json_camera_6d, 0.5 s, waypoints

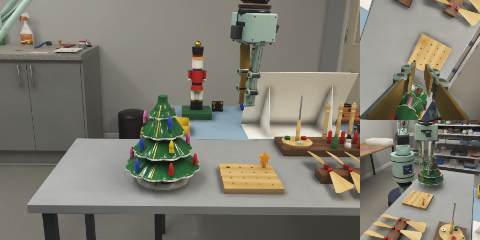R 197 -68 1087, -4 95 29, 32 29 -90, 24. Base. Camera 513, 1 -95 -30
{"arm": {"position": [0.197, -0.068, 1.087], "rotation": [0.946, -0.063, 0.319, 0.323, 0.290, -0.901], "gripper": 0.024}, "base": [0.000, 0.000, 0.000]}

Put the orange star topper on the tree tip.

{"arm": {"position": [0.265, 0.019, 1.127], "rotation": [0.999, -0.006, 0.052, 0.051, 0.298, -0.953], "gripper": 0.024}, "base": [0.000, 0.000, 0.000]}
